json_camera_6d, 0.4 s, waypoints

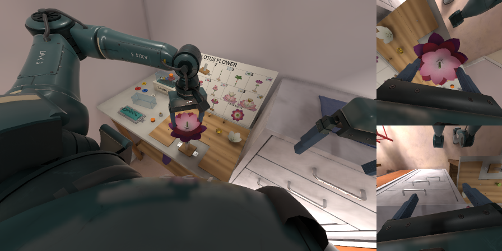R 296 65 254, 0 65 76, -93 -29 24, 110. L -3 -17 460, -1 65 76, -97 19 -17, 89. Base. Head 34 49. Camera 536, 0 -65 -76
{"right": {"position": [0.296, 0.065, 0.254], "rotation": [-0.376, 0.703, -0.603, -0.927, -0.285, 0.245], "gripper": 0.110}, "left": {"position": [-0.003, -0.017, 0.460], "rotation": [0.253, 0.734, -0.630, -0.967, 0.187, -0.172], "gripper": 0.089}, "base": [0.000, 0.000, 0.000], "head": [0.587, 0.857]}

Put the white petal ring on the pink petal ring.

{"right": {"position": [0.296, 0.064, 0.255], "rotation": [-0.376, 0.704, -0.603, -0.927, -0.285, 0.245], "gripper": 0.110}, "left": {"position": [0.001, -0.030, 0.446], "rotation": [0.245, 0.736, -0.631, -0.970, 0.180, -0.166], "gripper": 0.089}, "base": [0.000, 0.000, 0.000], "head": [0.586, 0.857]}
